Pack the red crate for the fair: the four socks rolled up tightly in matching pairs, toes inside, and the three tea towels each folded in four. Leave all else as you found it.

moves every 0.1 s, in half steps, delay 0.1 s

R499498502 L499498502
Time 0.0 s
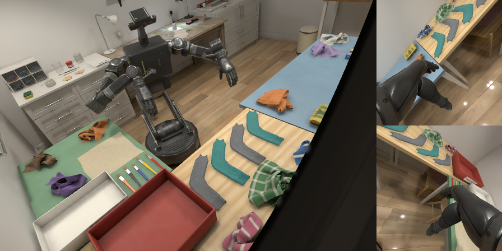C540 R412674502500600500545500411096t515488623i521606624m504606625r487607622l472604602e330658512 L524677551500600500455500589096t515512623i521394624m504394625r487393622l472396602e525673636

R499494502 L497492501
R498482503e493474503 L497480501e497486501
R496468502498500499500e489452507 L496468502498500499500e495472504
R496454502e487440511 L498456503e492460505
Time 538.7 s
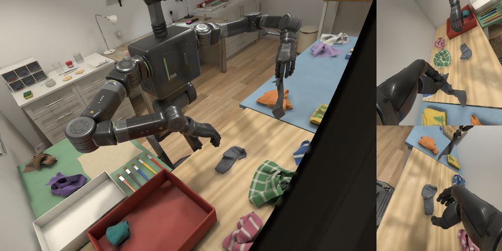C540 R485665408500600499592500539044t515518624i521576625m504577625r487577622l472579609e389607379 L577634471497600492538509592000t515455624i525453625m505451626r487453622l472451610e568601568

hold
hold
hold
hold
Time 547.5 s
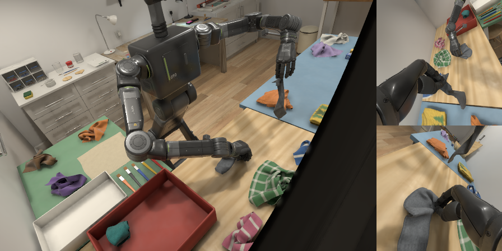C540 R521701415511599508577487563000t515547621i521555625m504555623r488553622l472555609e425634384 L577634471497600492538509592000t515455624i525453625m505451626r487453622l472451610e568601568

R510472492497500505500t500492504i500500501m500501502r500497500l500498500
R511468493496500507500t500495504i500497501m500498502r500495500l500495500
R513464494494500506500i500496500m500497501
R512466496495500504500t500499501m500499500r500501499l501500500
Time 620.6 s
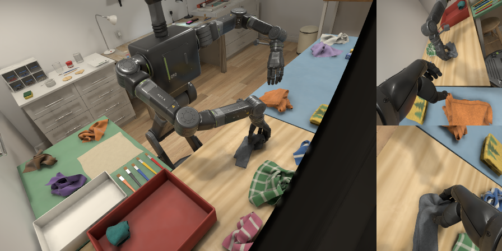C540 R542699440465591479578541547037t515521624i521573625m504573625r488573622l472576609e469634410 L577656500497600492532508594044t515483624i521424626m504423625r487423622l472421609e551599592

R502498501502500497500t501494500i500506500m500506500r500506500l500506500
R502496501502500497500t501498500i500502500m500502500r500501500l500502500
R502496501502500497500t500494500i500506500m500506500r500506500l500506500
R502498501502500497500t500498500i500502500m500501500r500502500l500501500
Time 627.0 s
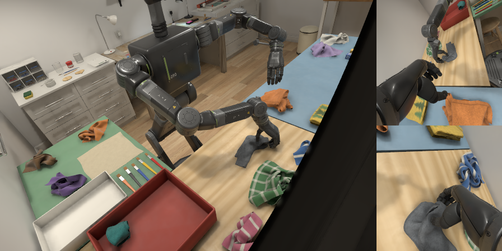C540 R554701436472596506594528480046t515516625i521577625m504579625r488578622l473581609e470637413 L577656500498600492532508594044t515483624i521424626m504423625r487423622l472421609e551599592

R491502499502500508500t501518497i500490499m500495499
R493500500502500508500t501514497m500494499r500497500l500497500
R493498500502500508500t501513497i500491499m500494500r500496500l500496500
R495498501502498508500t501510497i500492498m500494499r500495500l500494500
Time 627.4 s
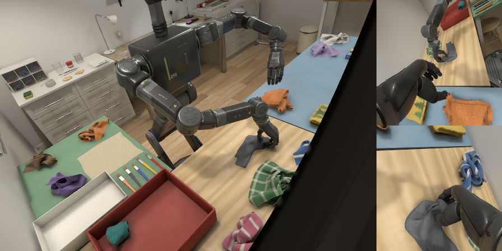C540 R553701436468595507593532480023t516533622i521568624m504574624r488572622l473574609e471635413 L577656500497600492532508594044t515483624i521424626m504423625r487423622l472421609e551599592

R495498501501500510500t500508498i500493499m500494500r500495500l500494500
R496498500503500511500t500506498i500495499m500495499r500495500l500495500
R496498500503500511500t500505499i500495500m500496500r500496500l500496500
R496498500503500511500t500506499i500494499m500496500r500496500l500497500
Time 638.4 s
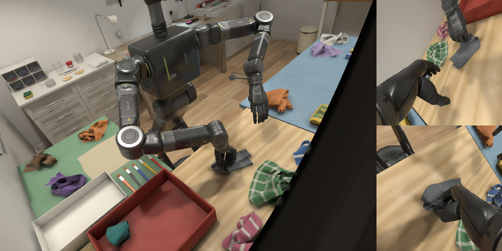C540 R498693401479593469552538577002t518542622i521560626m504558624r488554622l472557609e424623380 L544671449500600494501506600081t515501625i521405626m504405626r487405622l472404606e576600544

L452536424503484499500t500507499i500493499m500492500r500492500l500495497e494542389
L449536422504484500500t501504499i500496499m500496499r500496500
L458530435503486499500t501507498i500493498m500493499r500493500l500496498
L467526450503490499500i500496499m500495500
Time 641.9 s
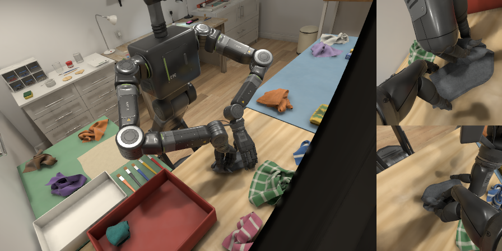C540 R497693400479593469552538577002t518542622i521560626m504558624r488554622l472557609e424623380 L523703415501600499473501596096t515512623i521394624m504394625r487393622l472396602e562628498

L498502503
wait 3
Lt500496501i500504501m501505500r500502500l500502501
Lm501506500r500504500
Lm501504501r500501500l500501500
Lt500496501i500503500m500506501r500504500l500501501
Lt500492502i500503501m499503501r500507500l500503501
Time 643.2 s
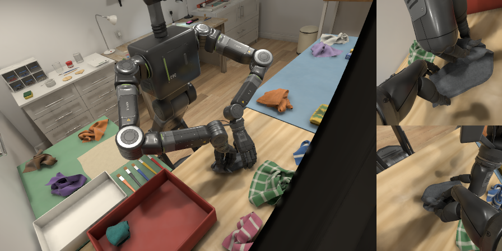C540 R497693400479593469552537577002t518542622i521560626m504558624r488554622l472557609e424623380 L523703415500600499473501596085t515501626i521404627m504398625r487403622l473403606e562628498

L501504503498500499500t501487500i500503500m500502500r500502500l500501501
Lt501489500i500503500m500503500r500503500l500502501
Lt501489500i500503500m500503500
L503504502497500498500t501489500i500503500m500503500r500502500l500502501
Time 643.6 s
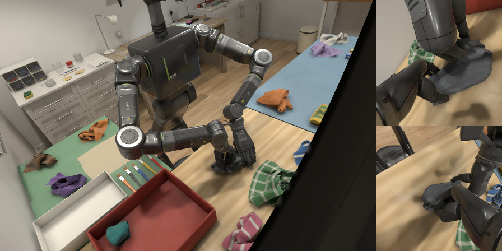C540 R497693400479593469552538577002t518542622i521560626m504558624r488554622l472557609e424623380 L522703416500600499473501596072t514494626i520410627m504403626r487405622l473404607e563627498

L502504504t501489499i500503499r500502500
Lt501489499m500502500r500502500l500502501
L502506501496500500500t501488499i500502499m500503500r500503500l500502501
L502506501t501487498i500505499m500506499r500506500l500505502
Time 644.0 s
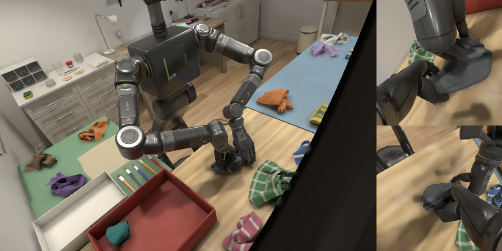C540 R497693401479593469552538577002t518542622i521560626m504558624r488554622l472557609e424623380 L522702416501600499474501596065t515490625i520414627m504406626r487407622l473406607e563628499

L501506503497500498500t501489499i500504499r500506500l500506501
Lt501486498i500507499m500507499r500507500l500507501
L501504503497500498500t501485498i500508499m500508500r500508500l500508500
Lt501484498i500508499m500508500r500508500l500506500
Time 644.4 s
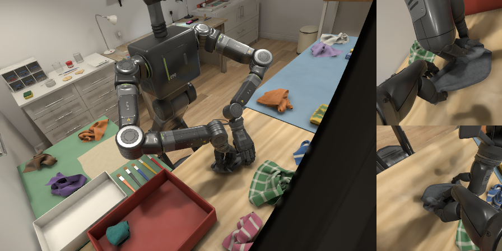C540 R497693401479593469552538577002t518542622i521560626m504558624r488554622l472557609e424623380 L522703416501600498474502596054t515485624i520419625m504412625r487414622l473413609e563628499

Lt500509501i501497501m500504501r500502500l500501500
Lt500516502i501494501l500498500
Lt499520501
Lt499518501
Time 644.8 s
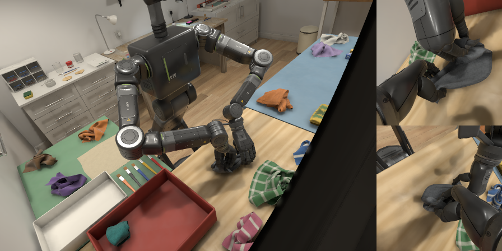C540 R497693400479593469552537577002t518542622i521560626m504558624r488554622l472557609e424623380 L522703416501600497474504596043t516478624i521421626m504419625r487419622l473417609e563628500

L500506507t499515500
Lt500512500
Lt500511499i500498500m500498500r500498500l500498500
L501502505
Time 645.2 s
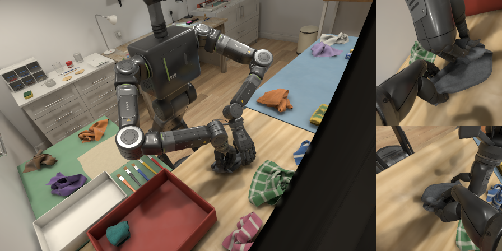C540 R497693400479593469552537577002t518542622i521560626m504558624r488554622l472557609e424623380 L522702416501600497474503596057t515491625i521419626m504419626r487419622l473416609e563628500

L501500505500500500500t500509499i500496500m500495500r500495500
L500492504l500498500
L500484504t500504500i500496500m500496500r500496500
L501470505t500496501
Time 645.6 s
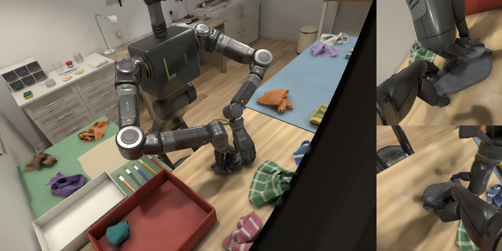C540 R497693400479593469552537577002t518542622i521560626m504558624r488554622l472557609e424623380 L522702416501600497474503596071t515501624i521415626m504415626r487414622l472414609e563628500

L502458508500502500500t500493501
L505448515500504500500l500499500
L509444524500508500500t500495500e526456523
L518444539500512500500e531450537
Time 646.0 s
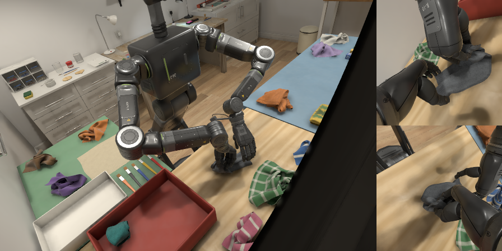C540 R497693400479593469552537577002t518542622i521560626m504558624r488554622l472557609e424623380 L523695418501600497475503597068t515496625i521413626m504413626r487412622l472412609e566624502

L526450553500516500500l500499500e535452558
L534458567500516500500e536456580
L541460576498516499500e531454591
L546464583499518502500
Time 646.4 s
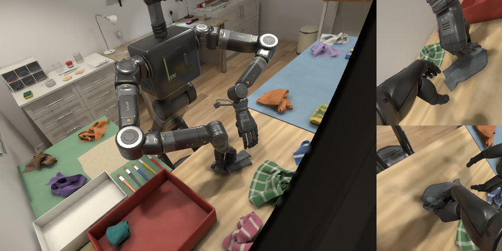C540 R497693400479593469552537577002t518542622i521560626m504558624r488554622l472557609e424623380 L529684428501600496485504599066t515493624i521413626m504413626r487412622l472410609e573614514

L548466587499518502500
L547468584500516500500
L546470583500516500500
L541468579500518500500e490448602
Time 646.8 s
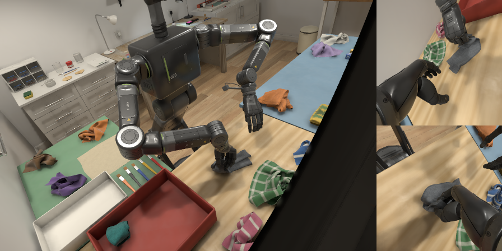C540 R497693401479593469552538577002t518542622i521560626m504558624r488554622l472557609e424623380 L539677446501600495498505600065t515493624i521413626m504413626r487412622l472411609e576605537

L541468576500520500500
L542470574500520500500
L542474574500520500500
L538476569500518500500e461500588
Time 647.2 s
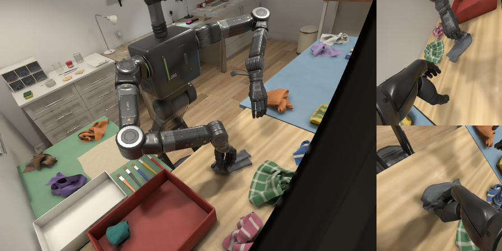C540 R498693400479593469552538577002t518542622i521560626m504558624r488554622l472557609e424623380 L548671463500600494512506599065t515493624i521413626m504413626r487412622l472411609e572595559

L535478563499516502500
L526484550500514500500
L517488534500510500500
L508492519
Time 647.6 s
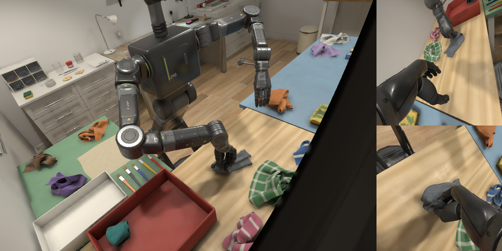C540 R498692401479593469552538577002t518542622i521560626m504558624r488554622l472557609e424623380 L555666476499600493523507597065t515493624i521413626m504413626r487412622l472411609e565596576

hold
hold
hold
L491502483500506500500t500495500i500504500m500505500r500505500l500504500
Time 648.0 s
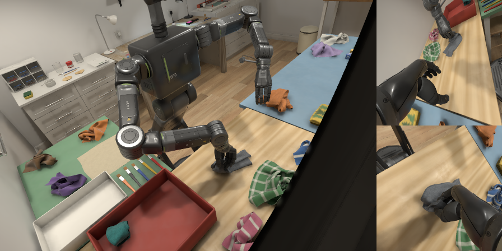C540 R498693401479593469552538577002t518542622i521560626m504558624r488554622l472557609e424623380 L557666478498600493525507597065t515493624i521413626m504413626r487412622l472411609e563596578

L484504465500512500500i500510500r500510500l500510500
L476506446501518498500t500495500m500505500r500505500l500506500
L470508433501522498500t500496500i500504500m500505500r500505500l500503500
L465514426500526500500t500496500i500502500m500505500l500501500
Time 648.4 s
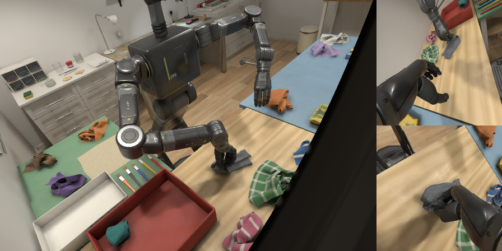C540 R498692401479593469552538577002t518542622i521560626m504558624r488554622l472557609e424623380 L554667472498600493532507594055t515489624i521421626m504417626r487420622l472419609e568595570

L462520423500528500500t500496500e535494395
L463524426500528500500t500498500i500502500m500501500
L463526426498528499500t500493499i500504499m500502499
L461530432498528499500t500499500i500501500m500501500
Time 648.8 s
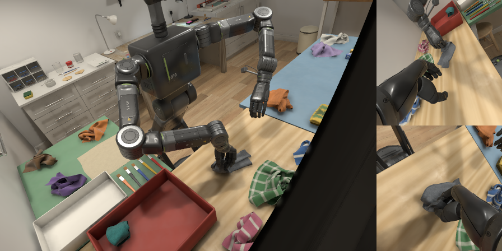C540 R498693400479593469552538577002t518542622i521560626m504558624r488554622l472557609e424623380 L547671456497600495551506586047t515485624i521423626m504422626r487422622l472420609e575595548

L461532437500528500500i500499500
L459534440500528500500
L458536442497530501500e492538416
L460540443498530499500e487538417
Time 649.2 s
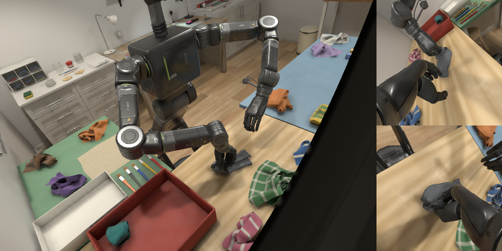C540 R498693400479593469552538577002t518542622i521560626m504558624r488554622l472557609e424623380 L539678441496600496568506573045t515483624i521423626m504423626r487422622l472420609e576601528

L459546445498532499500e479546415
L458554449500534500500
L461558453500532500500
L470558465498526499500
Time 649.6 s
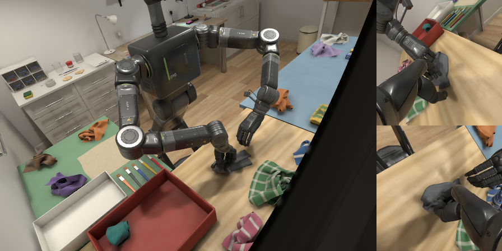C540 R497693400479593469552538577002t518542622i521560626m504558624r488554622l472557609e424623380 L530689429495600497583506555046t515484624i521423626m504423626r487422622l472420609e572611510

L477554479498518499500
L486546492
L492536498t500498500i500502500m500502500r500503500l500502500
L498518499499500502500t500496500i500503500r500507500l500507500e494512494
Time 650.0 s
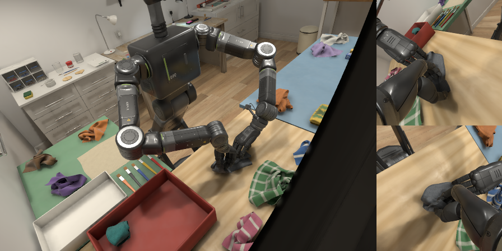C540 R497693400479593469552537577002t518542622i521560626m504558624r488554622l472557609e424623380 L525701424494600497590506543046t515484624i521423626m504423626r487422622l472420609e566621501

L502506501498500503500t500490499i500505499m500503499e498506499
L501508503497500505500t500484498i500507499m500504499r500505500l500505500
L501508503497500505500t500484497i500507499r500503500l500503500
L498508503497500505500t500486497i500506499m500504499r500503500l500503500
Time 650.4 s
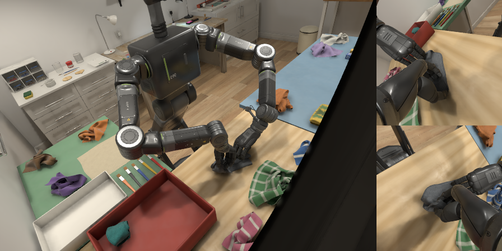C540 R497693401479593469552538577002t518542622i521560626m504558624r488554622l472557609e424623380 L525702423493600496590508543038t516480624i521428625m504426625r487428622l472427609e565623501

L496506502497500505500t500490498i500505499m500504499r500504500l500504500
L498504503499500506500m500504500r500504500l500504500
L500502504499500506500t500496500i500503500m500504500r500504500
L500502504497500505500t500497500i500503500l500503500
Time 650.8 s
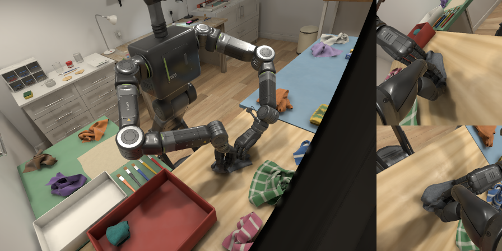C540 R497693400479593469552537577002t518542622i521560626m504558624r488554622l472557609e424623380 L525703423489599495590512542018t516466621i521435624m504431624r487432622l472431609e565625501

L498504503497500505500t500497500i500504500m500503500r500503500l500503500
L498504503497500505500t500497500m500503500r500503500l500503500
Lt500497500i500503500m500503500r500503500l500503500
L498504503500500504500t500497500i500503500m500503500r500503500l500503500
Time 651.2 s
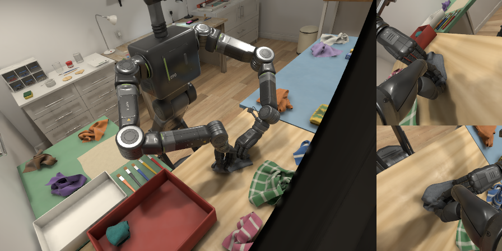C540 R497693400479593469552538577002t518542622i521560626m504558624r488554622l472557609e424623380 L525703423486599493589516542010t516462621i521439624m504434624r487436622l472434610e565627503

L498504503499500506500t500497500m500503500r500503500
Lt500497500i499503499m500503500r500503500l501503500
Li499503499m500503500r500503500
Lt500498500i500504499l500503500
